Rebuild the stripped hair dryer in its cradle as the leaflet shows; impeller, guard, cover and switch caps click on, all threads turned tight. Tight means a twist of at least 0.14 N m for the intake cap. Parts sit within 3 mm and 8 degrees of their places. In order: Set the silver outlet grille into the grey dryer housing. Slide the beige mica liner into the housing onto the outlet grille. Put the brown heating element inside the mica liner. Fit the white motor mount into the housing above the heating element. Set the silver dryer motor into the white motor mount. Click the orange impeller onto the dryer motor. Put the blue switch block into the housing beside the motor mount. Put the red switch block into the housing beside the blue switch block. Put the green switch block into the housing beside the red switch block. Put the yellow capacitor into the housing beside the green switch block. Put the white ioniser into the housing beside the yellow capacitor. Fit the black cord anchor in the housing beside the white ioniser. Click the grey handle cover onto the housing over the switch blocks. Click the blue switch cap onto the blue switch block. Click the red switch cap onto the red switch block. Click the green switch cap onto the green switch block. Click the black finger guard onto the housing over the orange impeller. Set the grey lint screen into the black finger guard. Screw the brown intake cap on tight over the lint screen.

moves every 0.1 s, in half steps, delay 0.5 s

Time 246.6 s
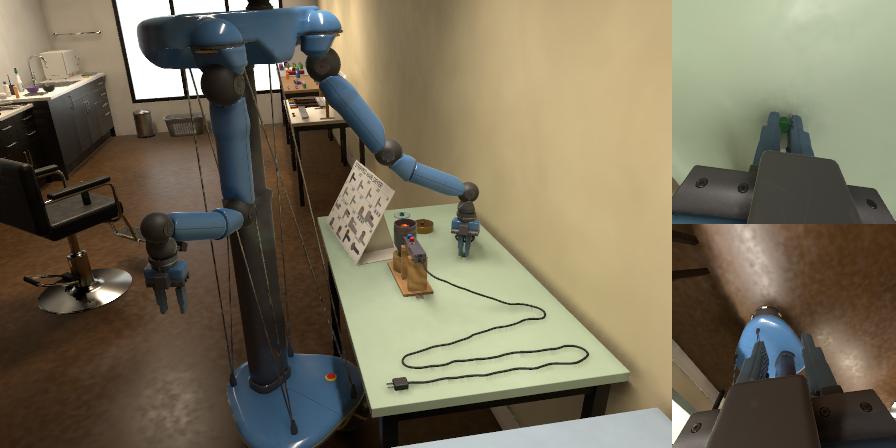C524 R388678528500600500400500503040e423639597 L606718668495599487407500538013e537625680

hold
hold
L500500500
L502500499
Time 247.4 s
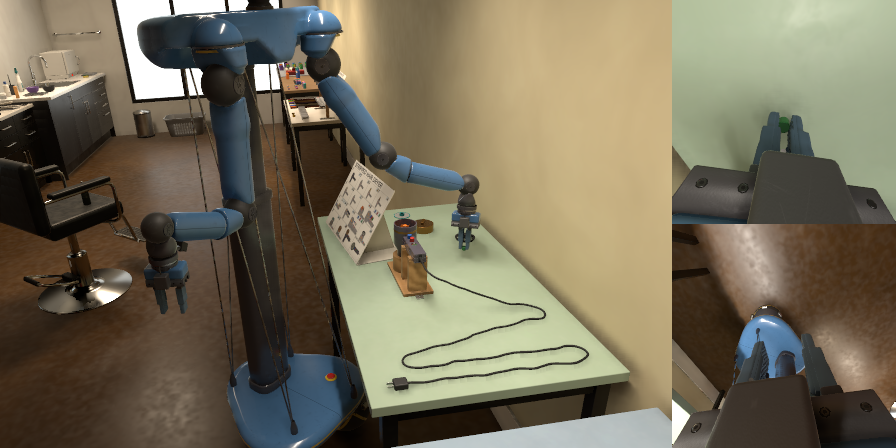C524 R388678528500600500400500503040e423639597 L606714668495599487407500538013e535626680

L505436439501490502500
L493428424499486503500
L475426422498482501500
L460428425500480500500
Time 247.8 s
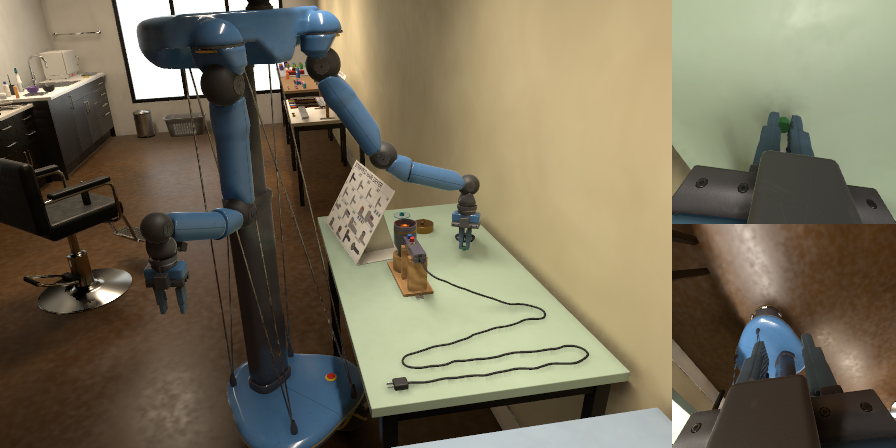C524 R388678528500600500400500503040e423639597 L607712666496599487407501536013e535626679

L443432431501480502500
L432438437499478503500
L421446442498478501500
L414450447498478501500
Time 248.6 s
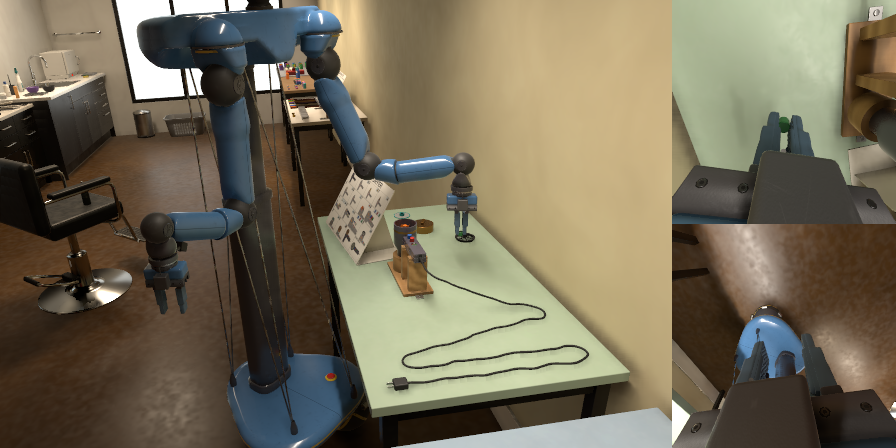C524 R388678528500600500400500503040e423639597 L591683637499599486400501510013e517634672

L408498466499486503500
L425506473498492501500
L456506483498496501500
L485502494
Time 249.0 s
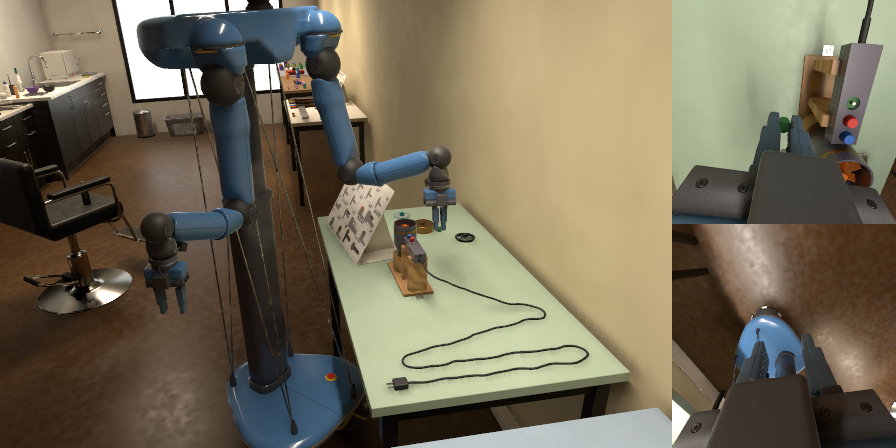C524 R388678528500600500400500503040e423639597 L570675626501599486400501494013e503638674

hold
hold
L502516499
L502530499
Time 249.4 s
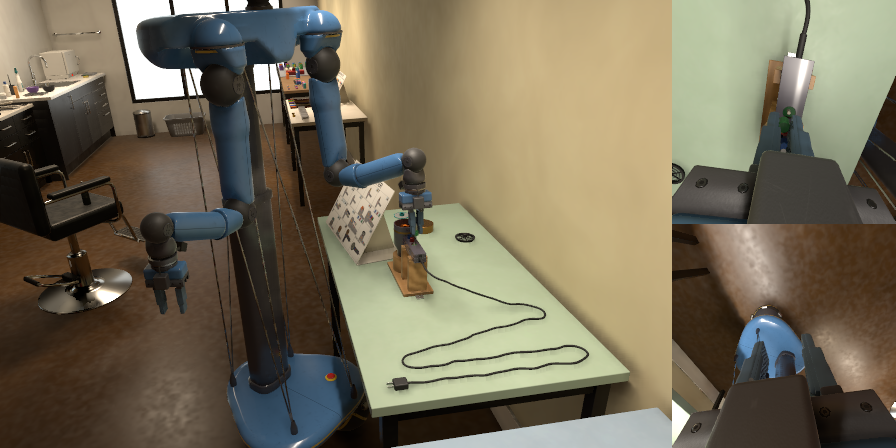C524 R388678528500600500400500503040e423639597 L554675620503599486401501487013e494639678

L502528499
L500520500
L500518500
L500516500
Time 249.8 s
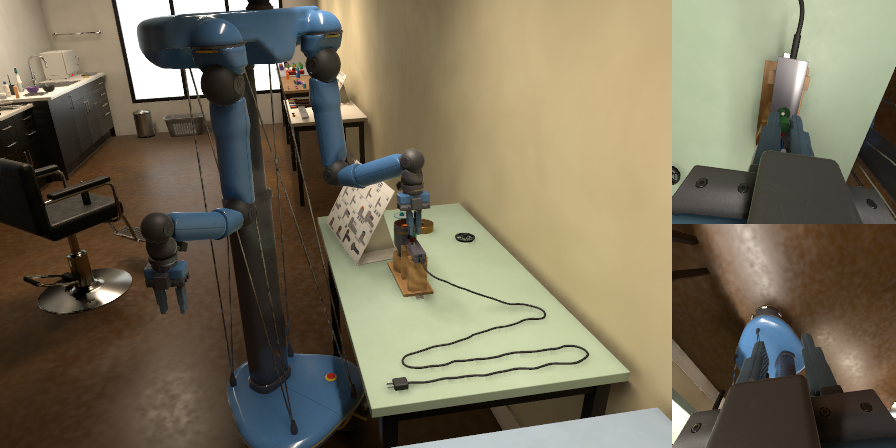C524 R388678528500600500400500503040e423639597 L554676620502599486401500487013e494639678

hold
hold
L500502500
hold
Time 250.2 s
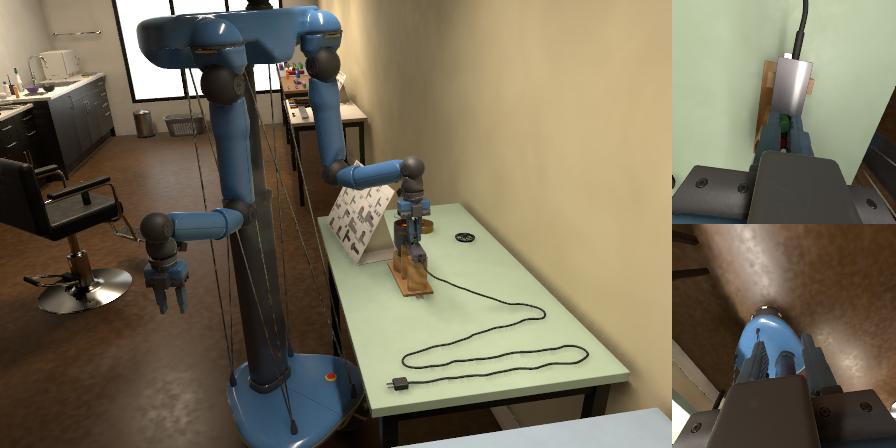C524 R388678528500600500400500503040e423639597 L554682620502599486401500487013e493639678

L500504500
L500510500
L500516500
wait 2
L502516499
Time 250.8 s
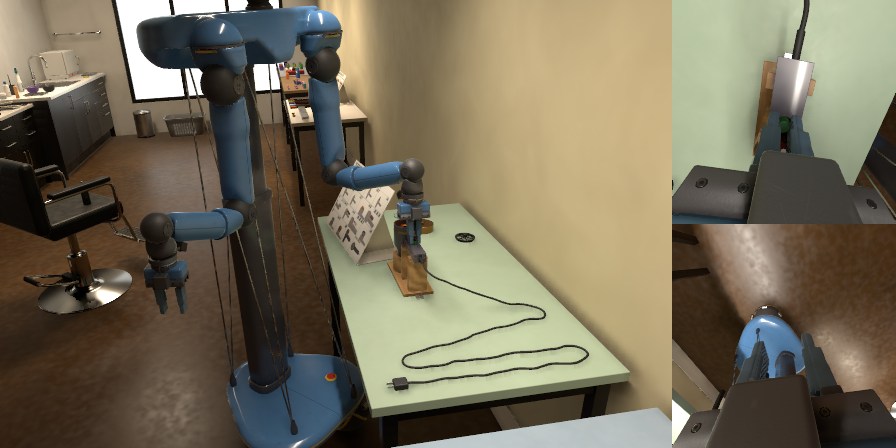C524 R388678528500600500400500503040e423639597 L554683620502599486401500487013e493639679

hold
L502512499
L502502499
L502492499
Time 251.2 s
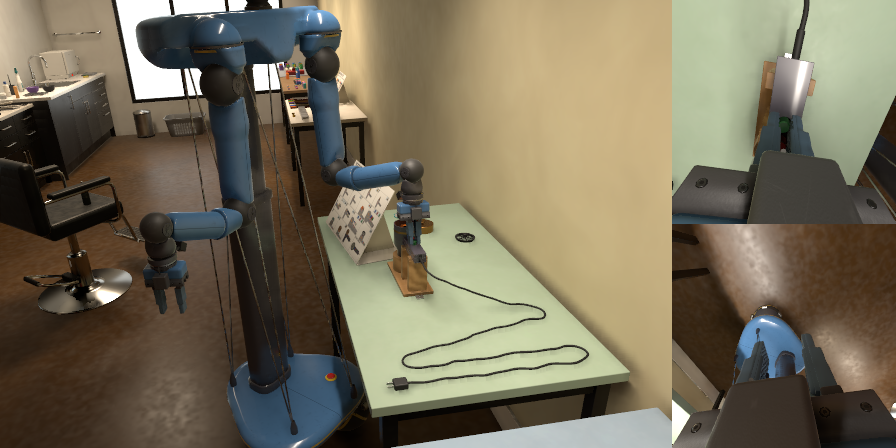C524 R387679528500600500400500503040e423639597 L554683620503599485401501487013e493639679

L502490499
hold
hold
L500502500
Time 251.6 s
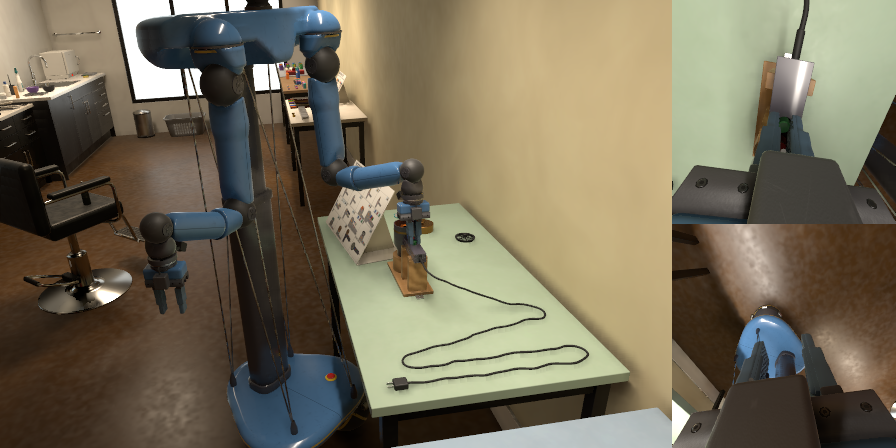C524 R387679528500600500400500503040e423640597 L554683620502599486401500487013e493639678

L502506499500500500510
L502506499500500500509
hold
hold
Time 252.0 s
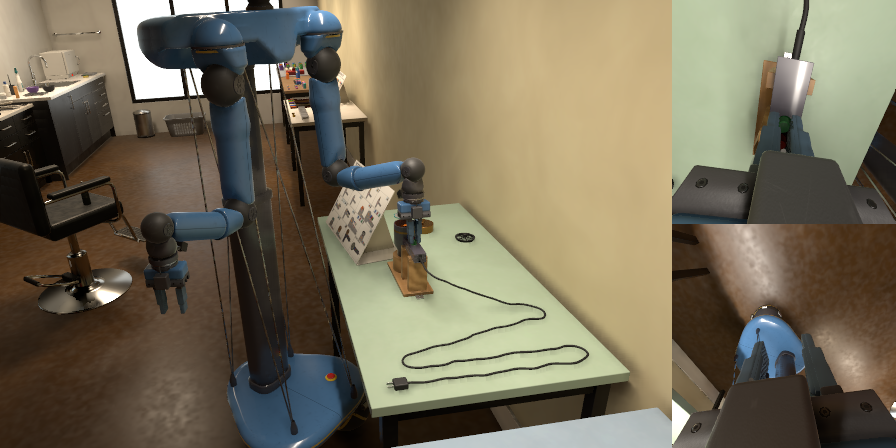C524 R388678528500600500400500503040e423640596 L554682620502599486401500487013e493639678

hold
L498500501
hold
hold
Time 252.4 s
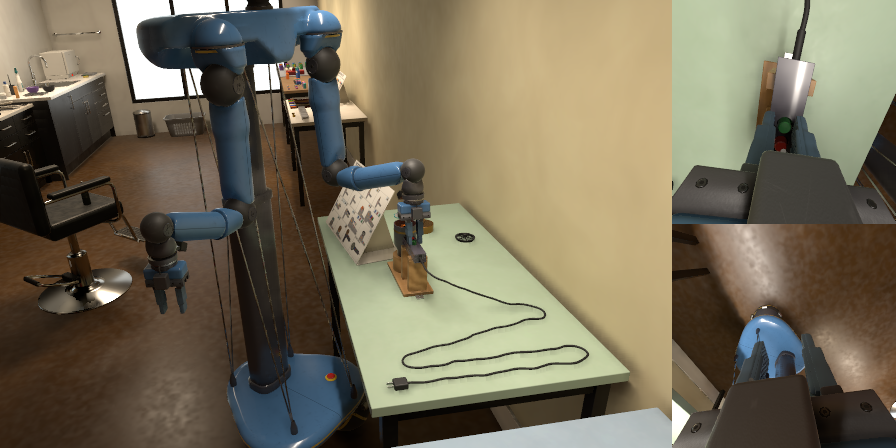C524 R388678528500600500400500503040e423639597 L554683620502599486401500487023e493639678

hold
hold
hold
L501482502
L508464506500498500510
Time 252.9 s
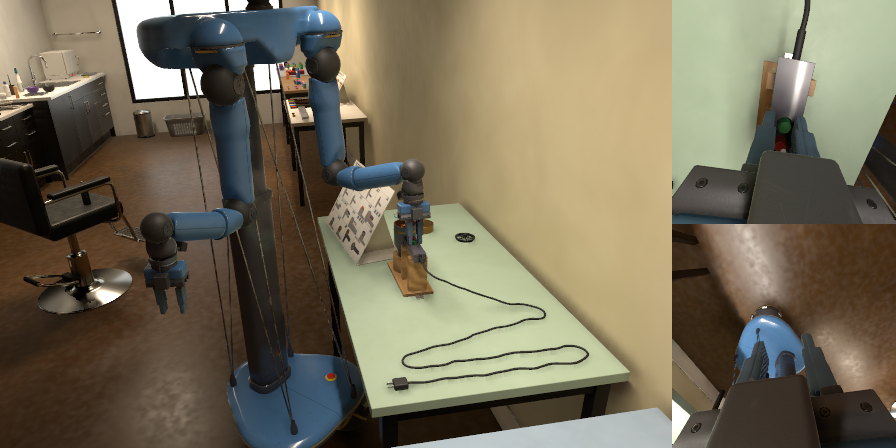C524 R388678528500600500400500503040e423639597 L554683620502599486401500487022e493639678

L534464524500494500500
L562472544500490500500
L582480561500486500500
L592484572500482500500
L595488580500478500500
L594492584500474500500
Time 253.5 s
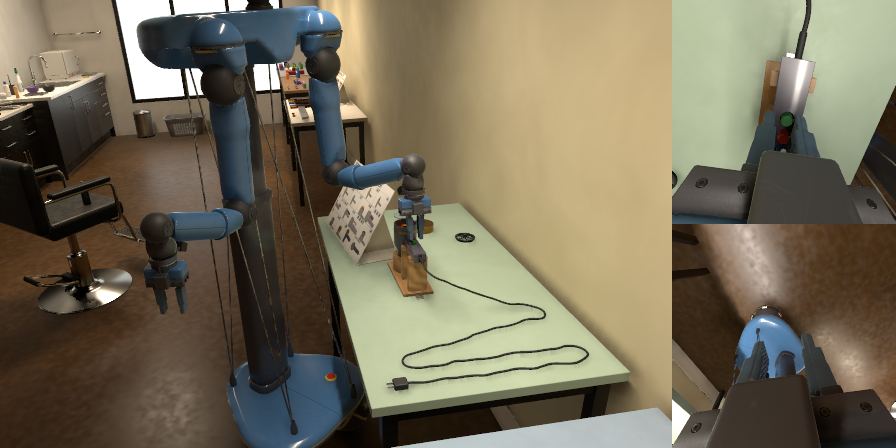C524 R388678528500600500400500503040e423639597 L558677622502599486401500485022e495639677

L591494587502474499500
L587498589502472499500
L582504592499470498500
L580510597499470498500
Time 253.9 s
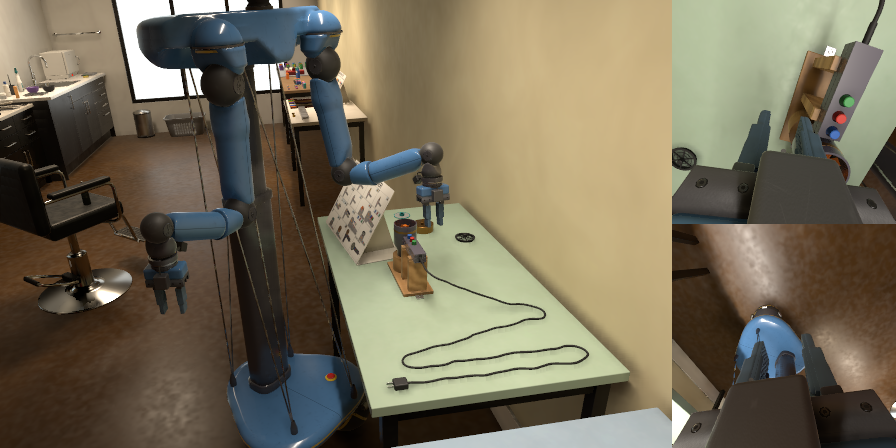C524 R388678528500600500400500503040e423639597 L577674638504599485404499472032e504638676

L573518602499472498500
L567524604501472497500
L557536605501470497500
L548546604501470497500
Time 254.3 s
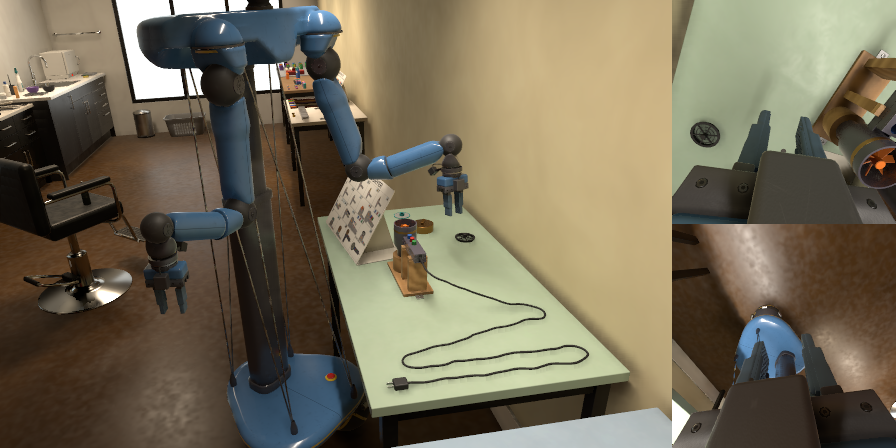C524 R388678528500600500400500503040e423639597 L594673655506599486411499454032e513635677

L534562600499472498500
L523578592499474498500
L511594576501478497500
L502604561502480499500
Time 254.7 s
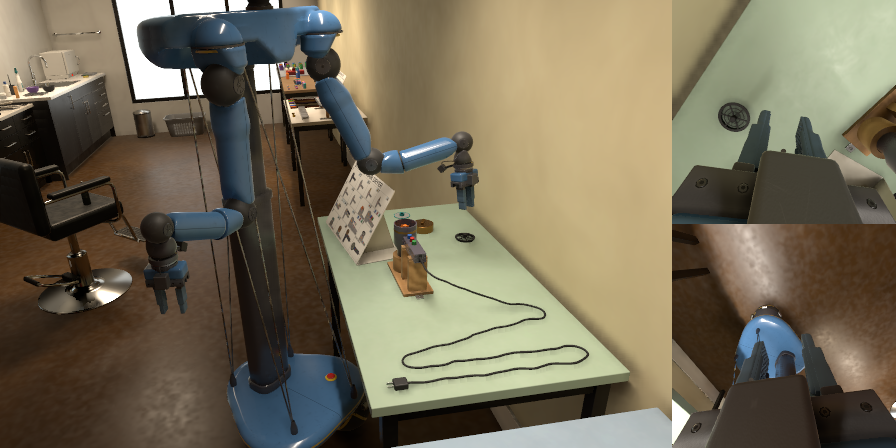C524 R388678528500600500400500503040e423639597 L610678677510599487423499436032e524632683

L497604539502482499500
L498592520501486497500
L498554507
L498516501
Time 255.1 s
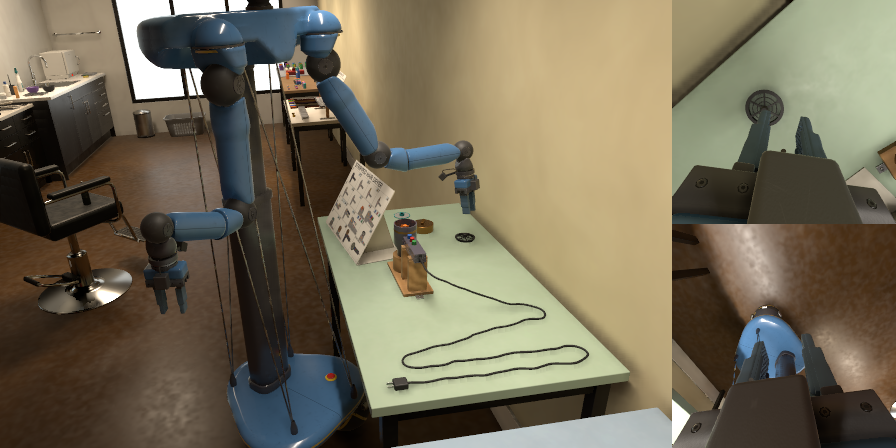C524 R388678528500600500400500503040e423639597 L617696700513599489439499421032e531628692

hold
L497500499
hold
hold
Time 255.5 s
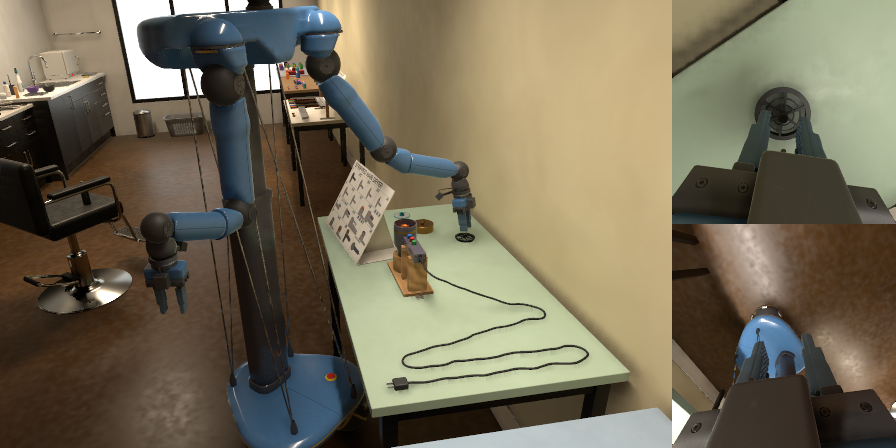C524 R388678528500600500400500503040e423639597 L616714706514599490447499415032e536624695

L502512499
L502522499
L500524500
L498520501
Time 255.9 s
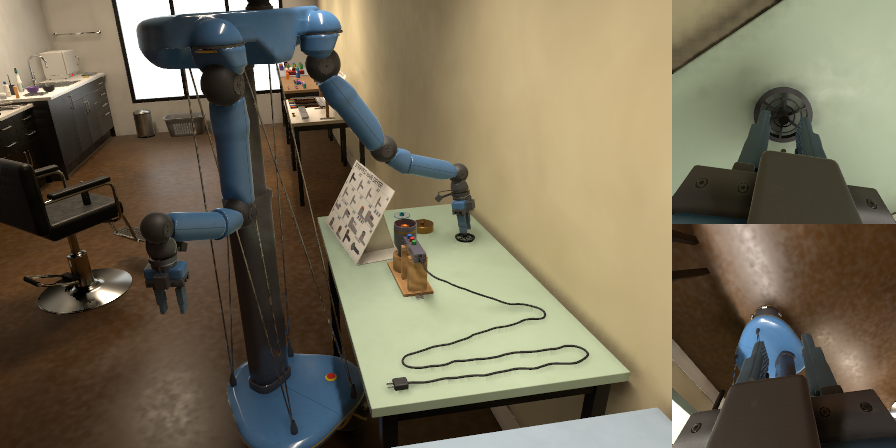C524 R388678528500600500400500503040e423639597 L616714706515598491447500415032e537624695

L500510500
hold
L500500500
L500500500500500500468
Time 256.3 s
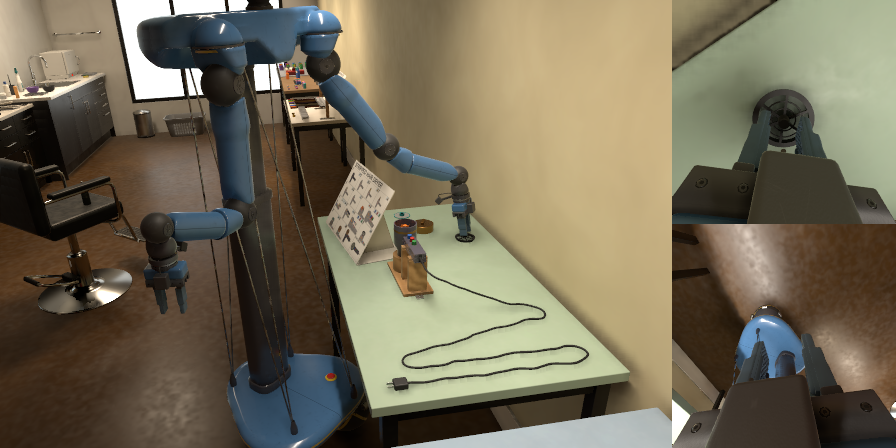C524 R388678528500600500400500503040e423639597 L616718706515598491447500415032e540622695

hold
hold
hold
hold
hold
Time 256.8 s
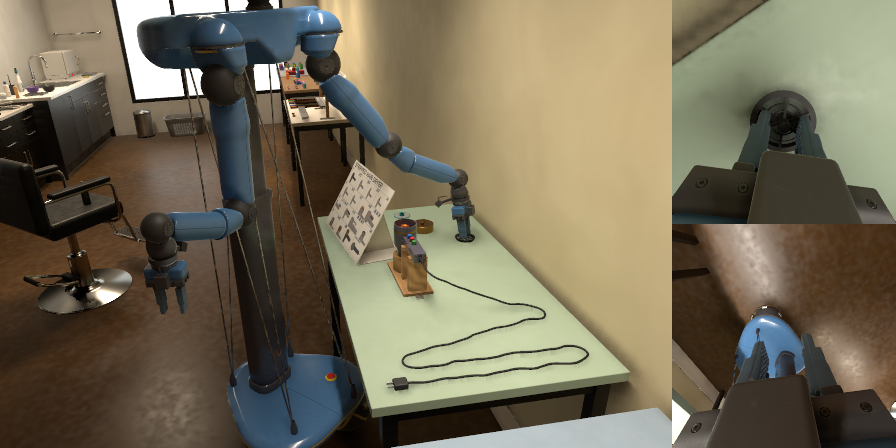C524 R388678528500600500400500503040e423639597 L616720706515598491447500415032e541621696

hold
hold
L500494500
L500470500
L498450501
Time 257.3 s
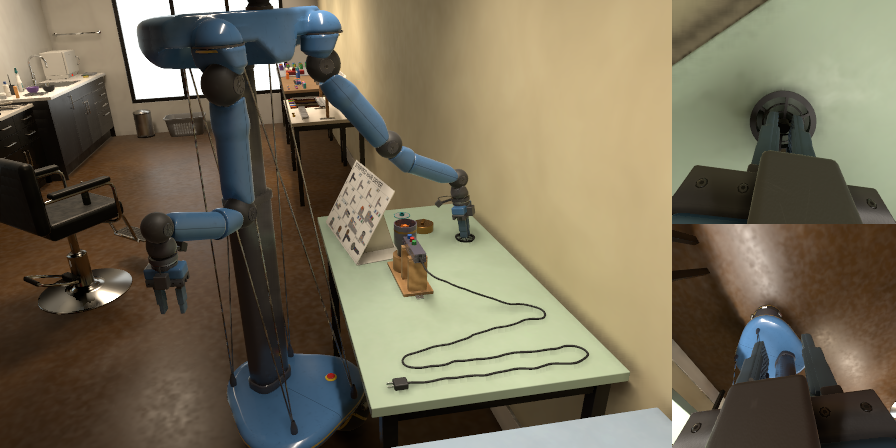C524 R388678528500600500400500503040e423639597 L617720706515598491447500415012e541621696

L496462499
hold
L500500500
hold
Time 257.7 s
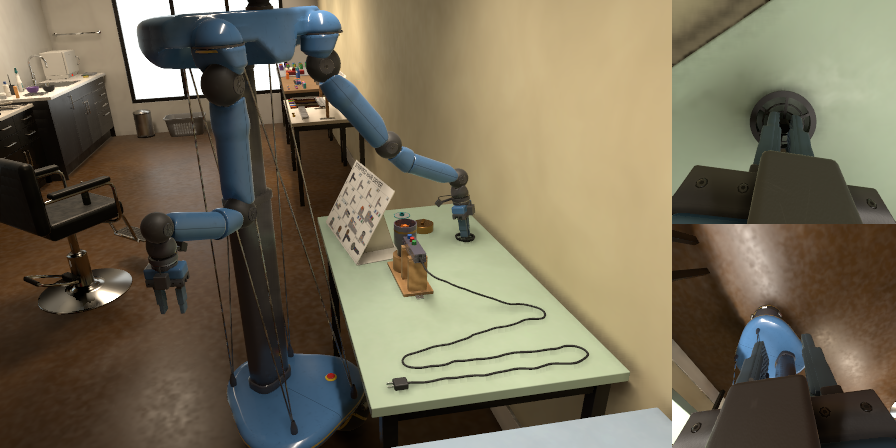C524 R388678528500600500400500503040e423639597 L617718706515598491447500415012e541621696

L502494499
L502460495
L506422487499500498500
L507396470
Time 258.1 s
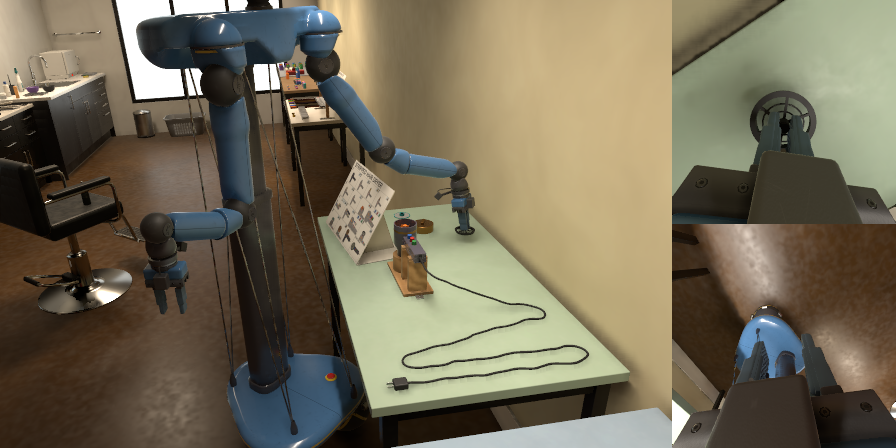C524 R388679528500600500400500503040e423639597 L616712706515598491447500415012e535625694

L502388455497500499500
L490392440497500499500
L475400428497500497500
L455416423
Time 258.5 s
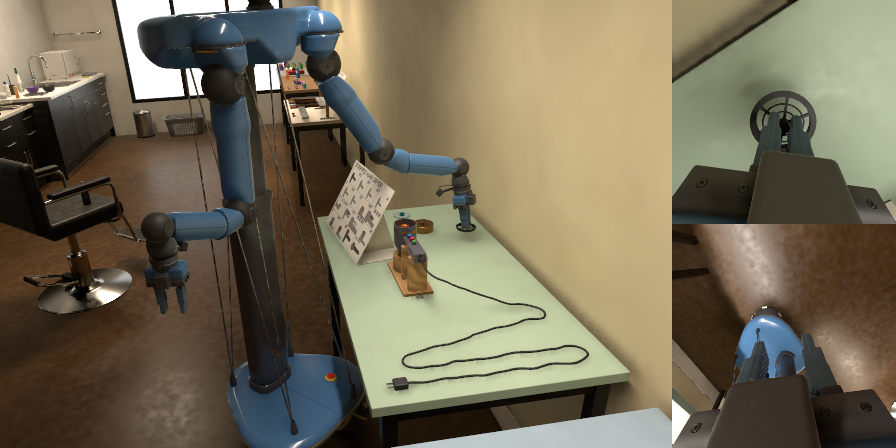C524 R388678528500600500400500503040e423639597 L617703705515598491447500415012e532627693

L434430419497500499500
L415448419497500497500
L404462423497502497500
L397476427497502497500
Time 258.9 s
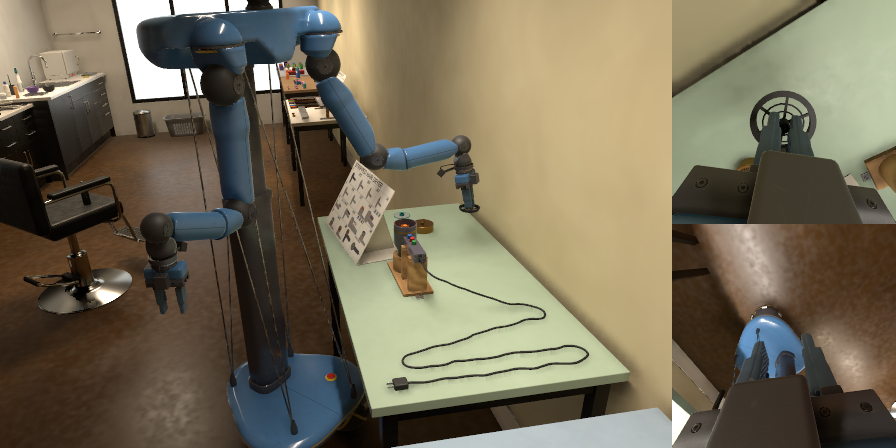C524 R388678528500600500400500503040e423639597 L615679692518598490447501415012e526631688

L395486428495500498500
L392496431
L389504434497500499500
L389512436497500497500
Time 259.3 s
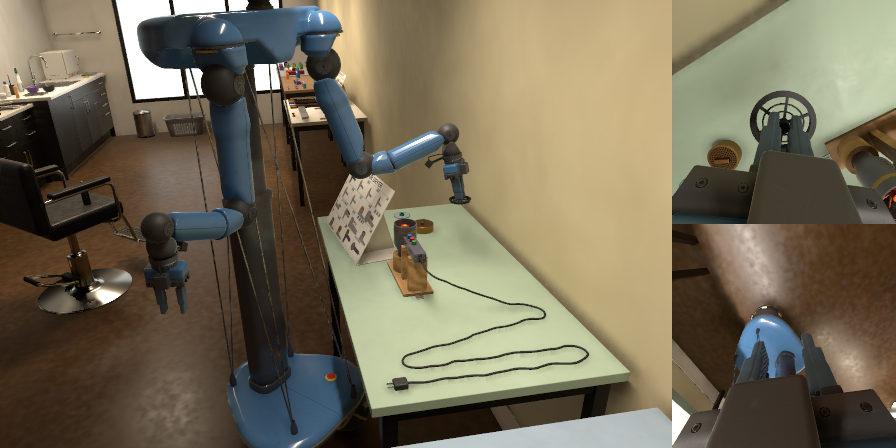C524 R388678528500600500400500503040e423639597 L598667675521597488447501415012e510637683

L392516438
L398520442497502499500
L411522450
L448516471
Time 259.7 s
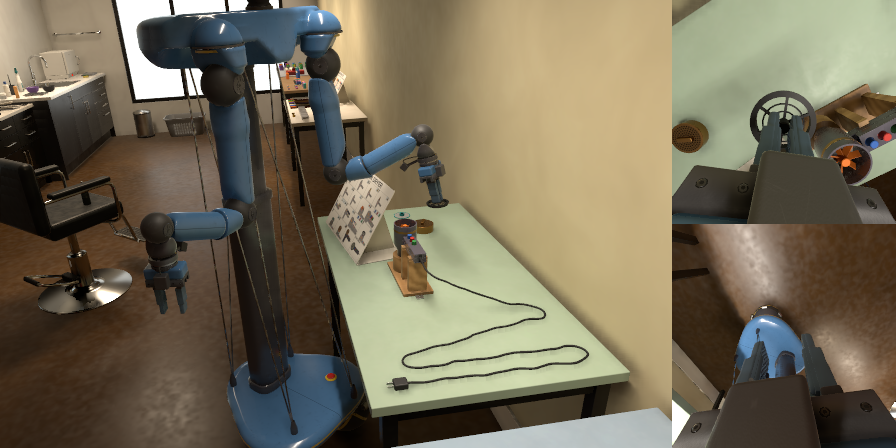C524 R388678528500600500400500503040e423639597 L577665662523596487448501415012e494639682

L484508491498500501500
hold
hold
L502506499
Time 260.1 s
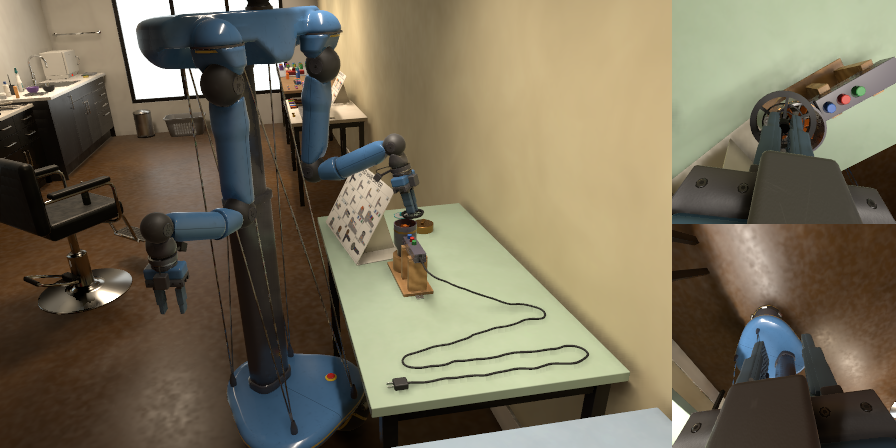C524 R388679528500600500400500503040e423639597 L552669648525596486447501415012e471637692

L504512499
L504512499
L500510500
L496506501
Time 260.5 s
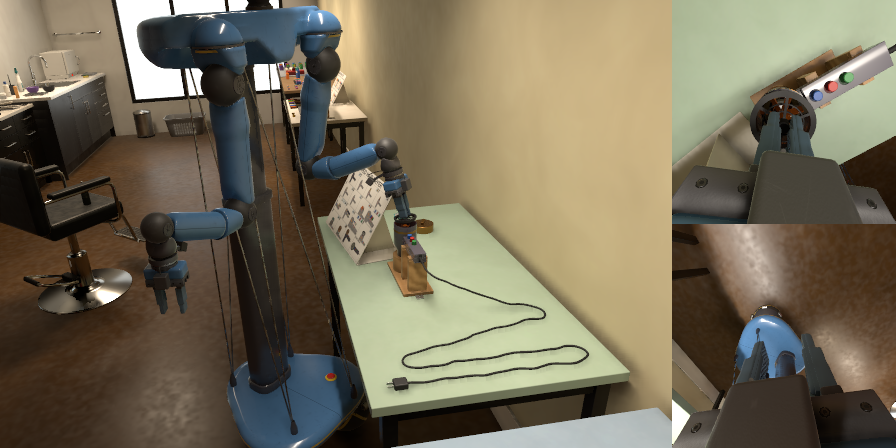C524 R388678528500600500400500503040e423639597 L550670647525596485447500415012e469637693

L494502502
L496502501
L496502501
L499502503501500502500
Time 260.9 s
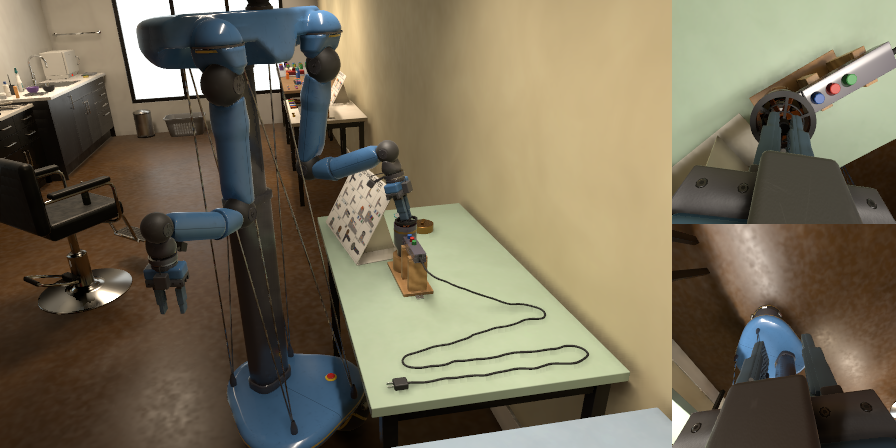C524 R388678528500600500400500503040e423639597 L551673646525596485447500415012e469637693

L501504502501500504500
L500506500504500507500
L502506499508500510500
L504506499508500512500
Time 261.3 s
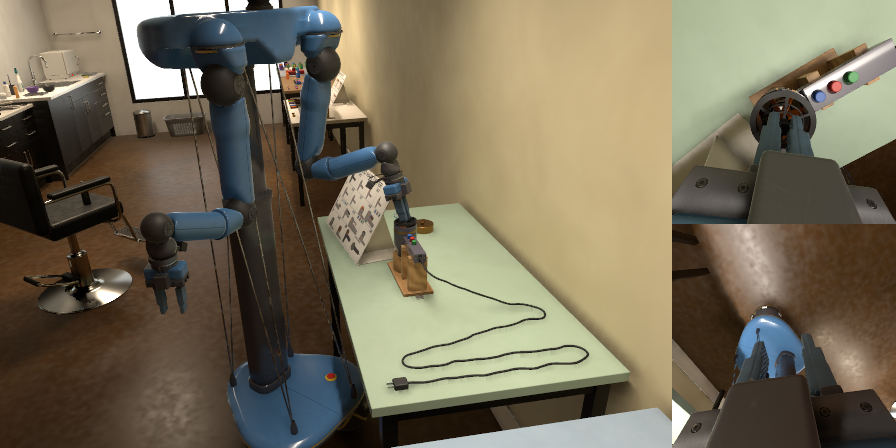C524 R388678528500600500400500503040e423639597 L550674647525596485447500415012e468637694

L504506499506500511500
L504504499503500508500
L502502499501500502500
hold
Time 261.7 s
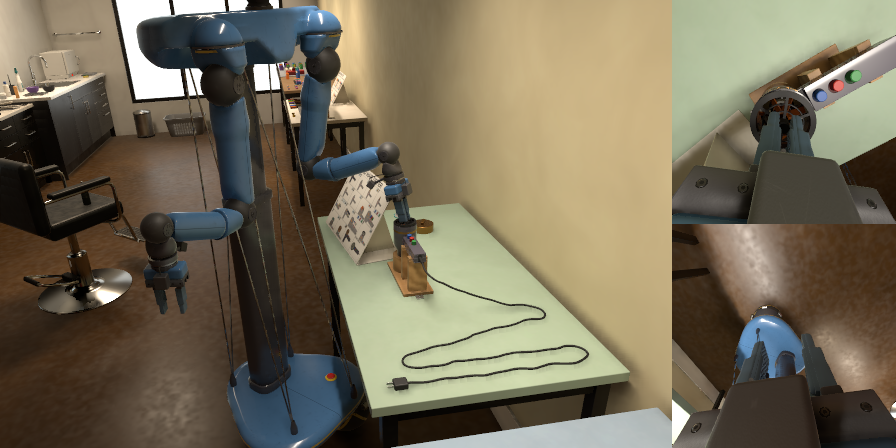C524 R388678528500600500400500503040e423639597 L550674647520597488447500415012e472638692

hold
L500510500
L500516500
L502522499
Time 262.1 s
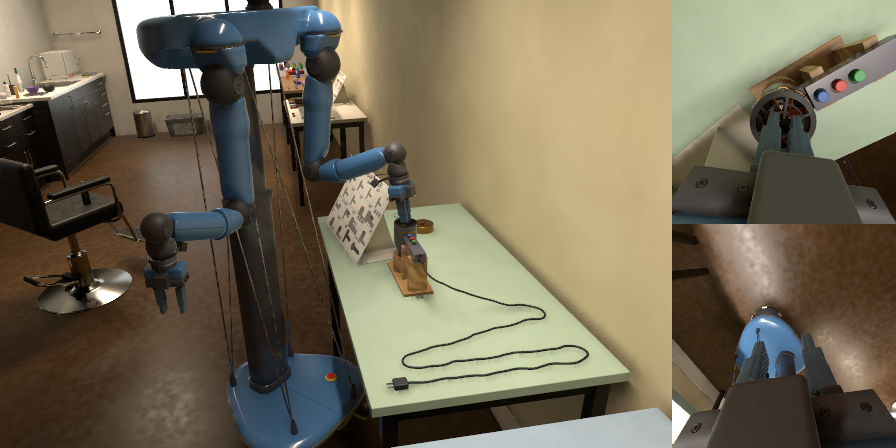C524 R388678528500600500400500503040e423639597 L551675646514599491447500415012e475638690

L502528499
L502528499
hold
hold
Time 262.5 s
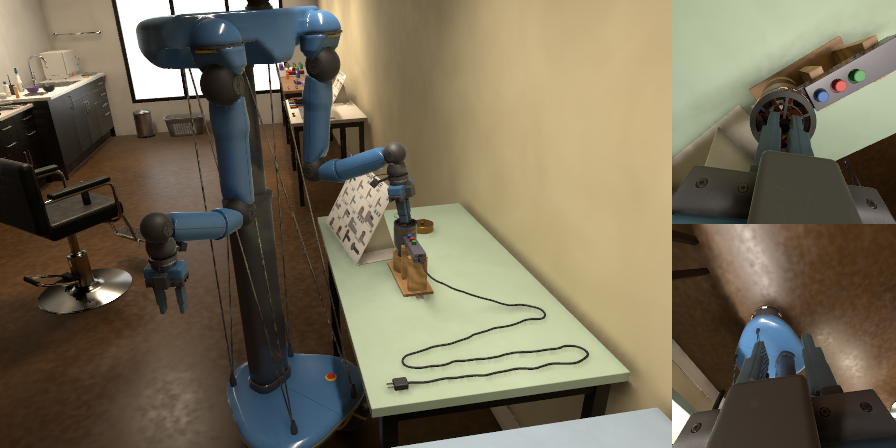C524 R387678528500600500400500503040e423639597 L550675646515598491447500415012e475638690

L502520499
L502512499
L502504499
L502496499
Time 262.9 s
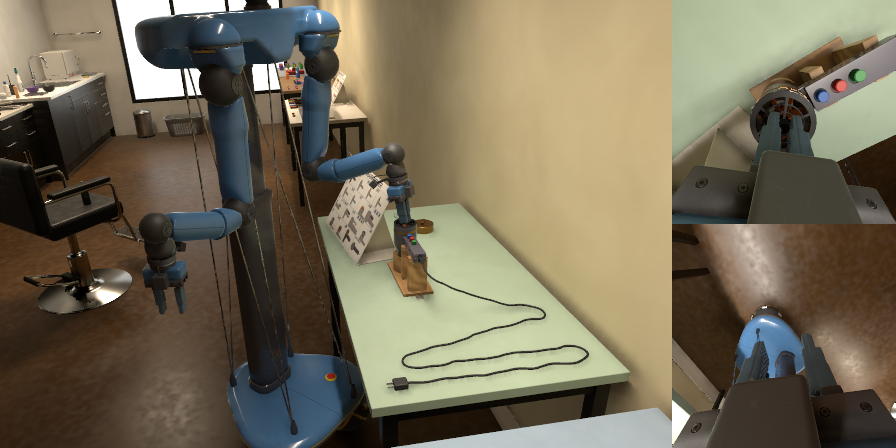C524 R387679528500600500400500503040e423639597 L550675646516598491447500415012e475638690

hold
hold
hold
L500498500
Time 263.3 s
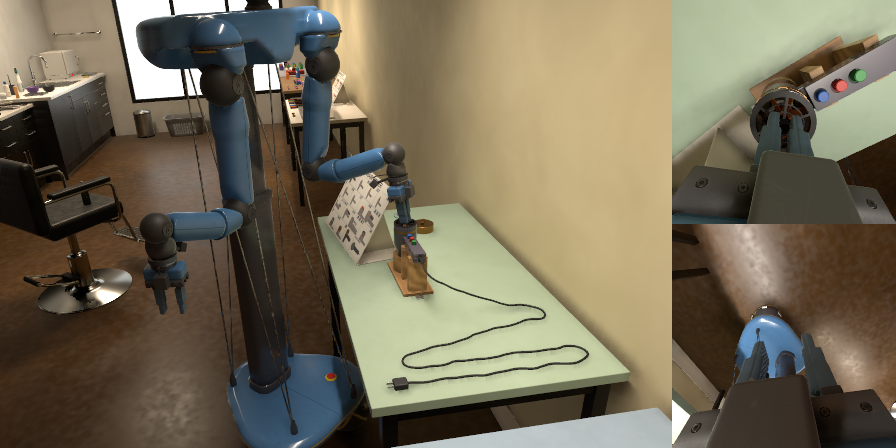C524 R388679528500600500400500503040e423640597 L550675646515598491447500415012e475638690

L500500500500500500514
hold
hold
L500500500
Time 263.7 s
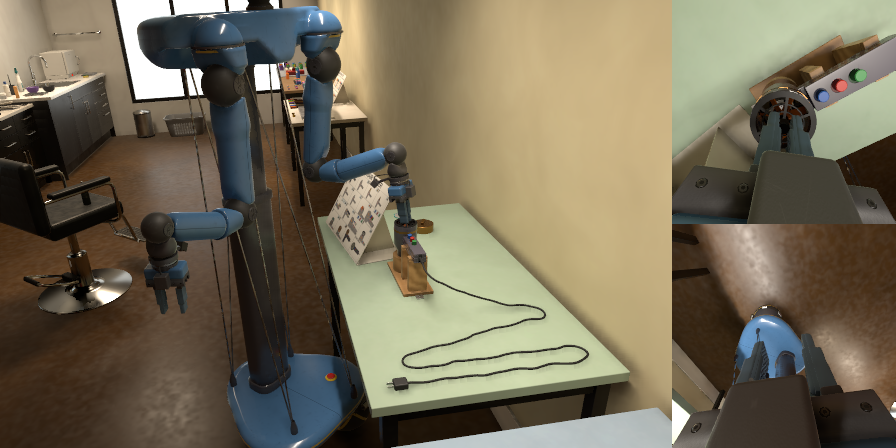C524 R388678528500600500400500503040e423640596 L551675646514599491447500415012e475638690

hold
hold
hold
hold
L500480500500498500500
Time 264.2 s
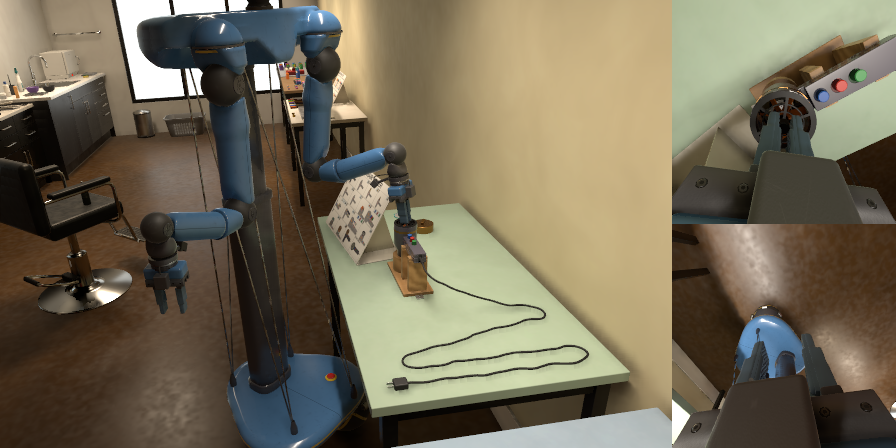C524 R388678528500600500400500503040e423639597 L551675646514599491447500415015e475638690

L504462507500496500500
L517464530499486498500
L531474559499474498514
L542480585499460498500
L546484605499448498500
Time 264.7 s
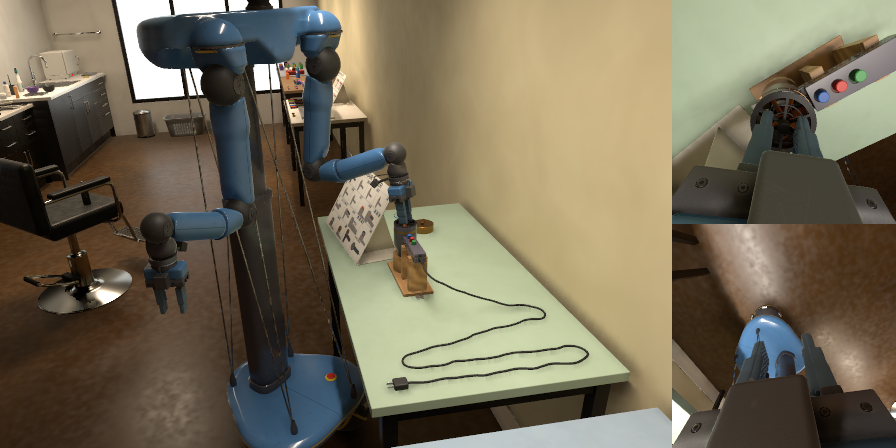C524 R388678528500600500400500503040e423639597 L551674646515599491448500415026e476638690

L547490613500438500500
L543492614502432499500
L538494612502430499500
L534496611502428499500
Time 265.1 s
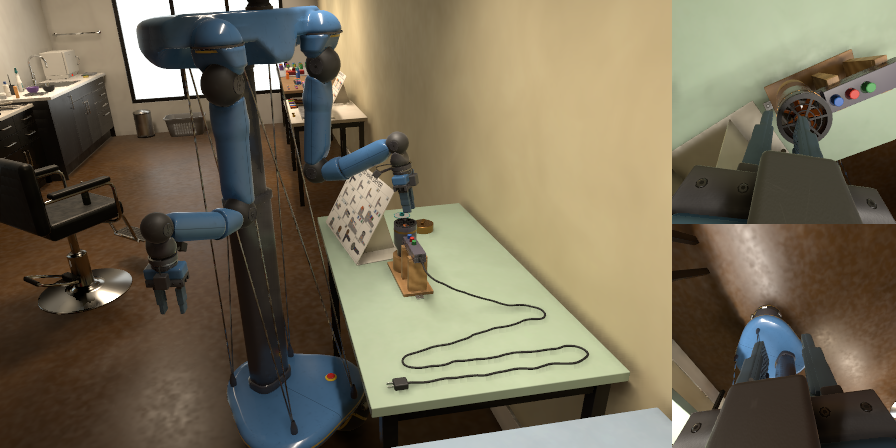C524 R388679528500600500400500503040e423639597 L556667656517598493460500408029e476639688

L531496608502426499500
L525498604502424499500
L520500603502426499500
L517502600502426499500
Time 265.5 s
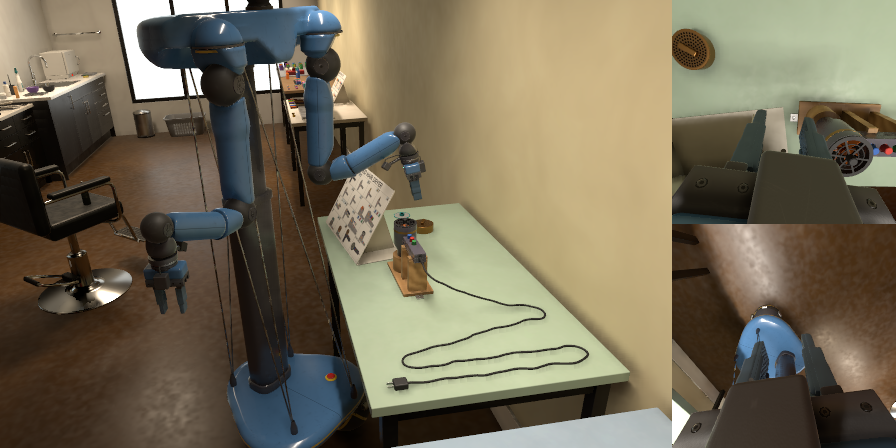C524 R388678528500600500400500503040e423639597 L566665683519598502514499401040e482639683

L513502599502426499500
L508504599502426499500
L505508595502426499500
L501512595503426501500
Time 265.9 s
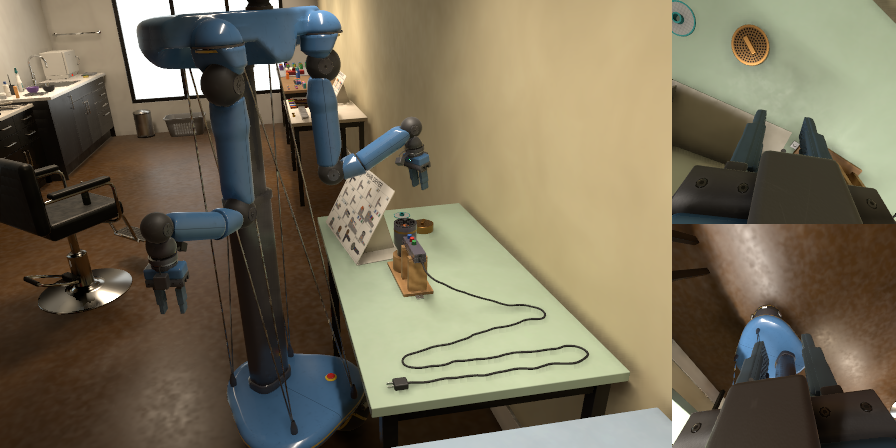C524 R388678528500600500400500503040e423639597 L572665706515598511565499424040e492639684

L497516596503426501500
L492520596502426499500
L487530593500426500500
L482540591501428502500
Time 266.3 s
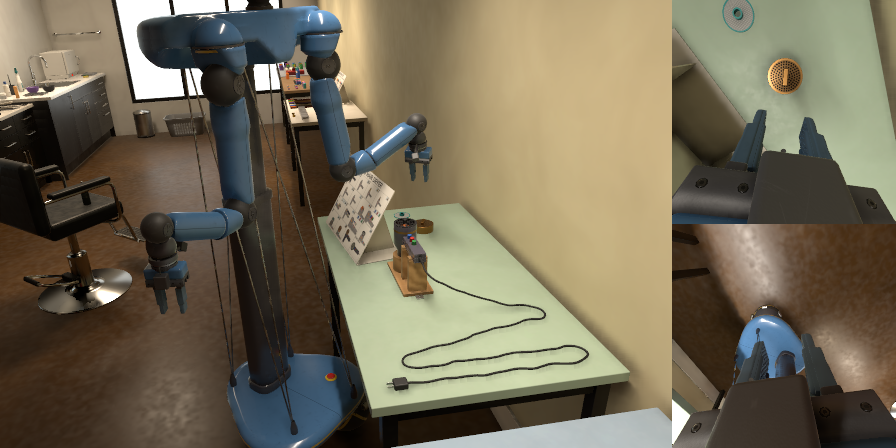C524 R388678528500600500400500503040e423639597 L574666728507598518596499470040e502638689

L479552586503428501500
L474566579502426499500
L471584565502428499500
L473598550503430501500
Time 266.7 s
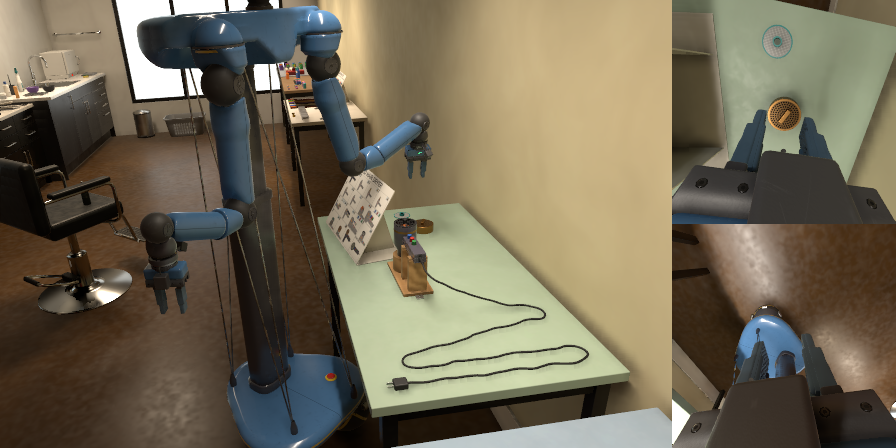C524 R388678528500600500400500503040e423639597 L572671749495598518596500527040e510635697

L476608536503436501500
L482612521502442499500
L489606510502452499500
L495592504502464499500
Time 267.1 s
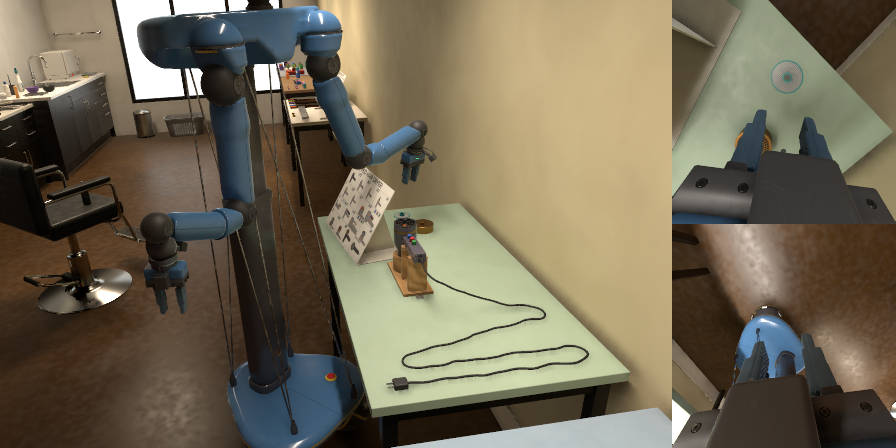C524 R388678528500600500400500503040e423639597 L567685766485598513568500573040e515632706

L497556499500480500500
L499518498
hold
L501500497501500497500
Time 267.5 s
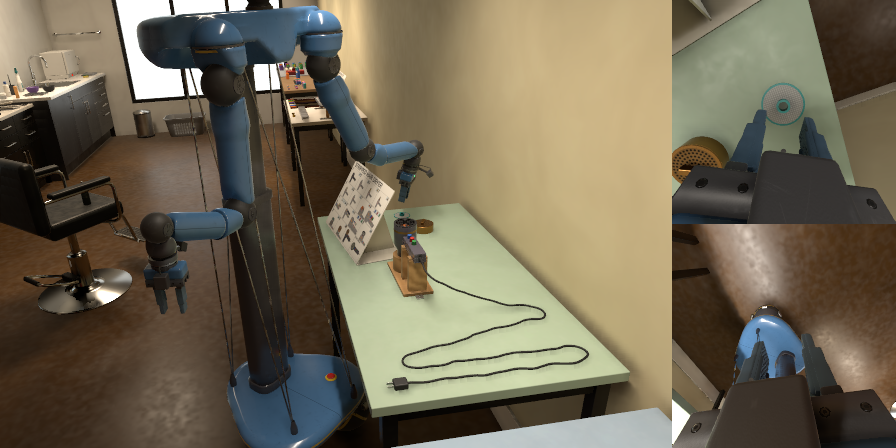C524 R388678528500600500400500503040e423639597 L562706771480598506533501594040e518629713

hold
L500500500
hold
L498516501
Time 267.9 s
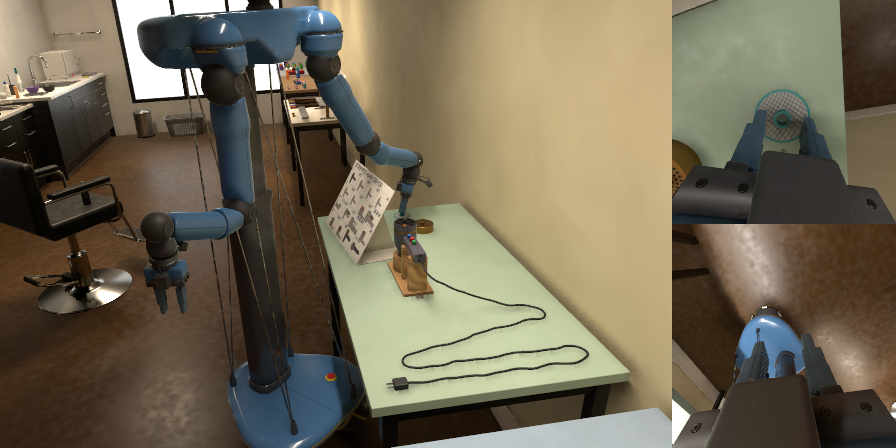C524 R388678528500600500400500503040e423639597 L562716772479598504521501598040e523624719

L498530501500500500460
L498522501
hold
hold
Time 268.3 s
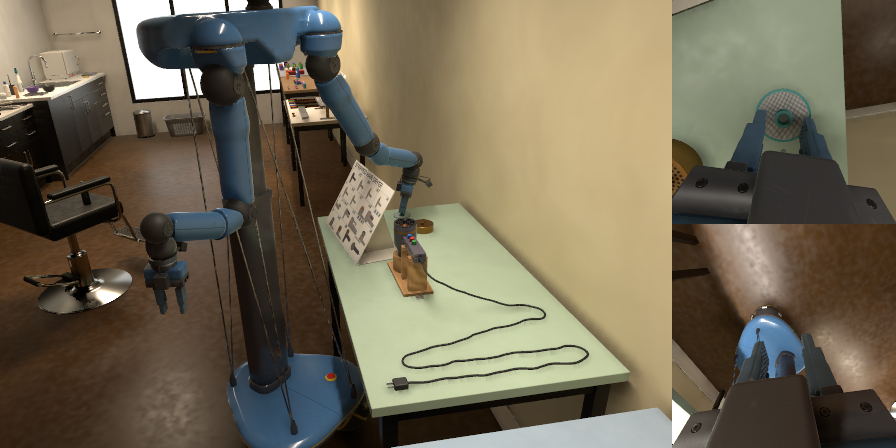C524 R388678528500600500400500503040e423639597 L562716772480598504521500598040e523625718

hold
hold
L500496500
L500474500
